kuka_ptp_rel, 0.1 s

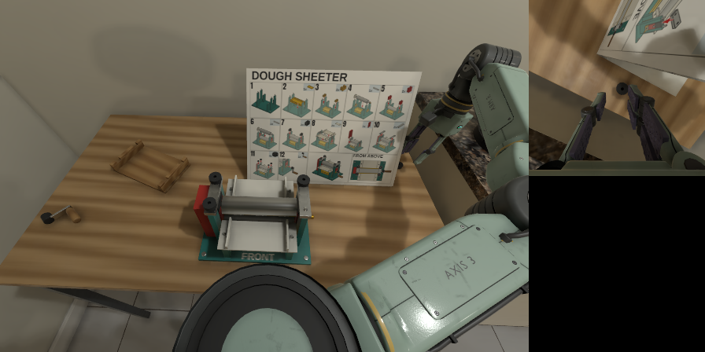R joints 71 96 -87 58 -79 102 -129, 694 -410 869, -8 15 -99, 89 45 0, 35. Torso joints 617. Base. Head 2 52. Camera 232 2 1339, 62 2 -79, 3 -100 0

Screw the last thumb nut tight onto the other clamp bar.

PTP_REL {A1 -0.02, A2 -0.11, A3 -0.07, A4 0.04, A5 -0.05, A6 -0.12, A7 0.03}
